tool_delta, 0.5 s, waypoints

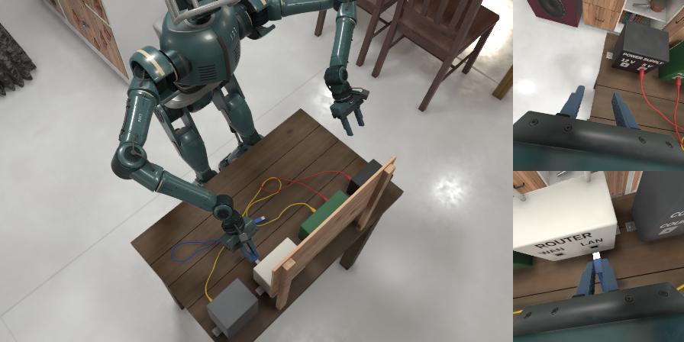R -10 1396 489, 41 80 -44, -72 0 -69, 14. L 351 1323 935, 41 80 -43, -73 0 -69, 50. Base. Camera 2246, 0 87 50, 100 0 0

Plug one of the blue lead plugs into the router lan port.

R512499509500501500487 B500500500
